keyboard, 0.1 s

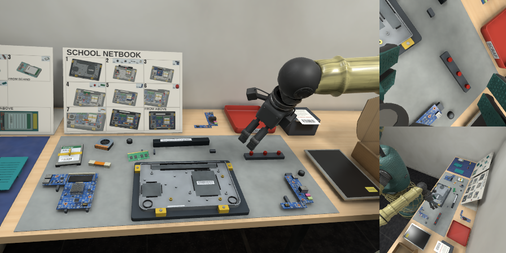R 232 386 631, -7 88 46, 68 -30 67, 112. Camera 540, 4 52 85, 100 -8 0

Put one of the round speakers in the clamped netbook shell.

> d14 f5 w3 k1 e4 j1
